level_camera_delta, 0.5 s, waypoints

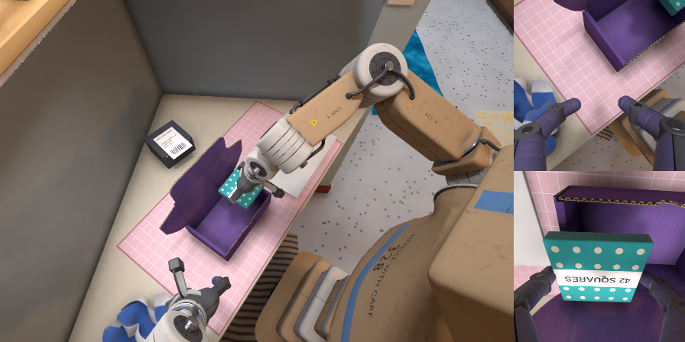R -43 626 316, -28 94 20, -56 1 -83, 90, tips 0 -56 147, 0 51 147. L -115 562 54, -7 92 38, 93 -7 35, 42, tips 0 30 146, 0 -29 146. Base. Camera 730, 0 86 51, 100 0 0

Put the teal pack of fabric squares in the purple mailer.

R467500454500502501484t500513500i500481499 L501500501500500500501t500500500i500499500 B500500500
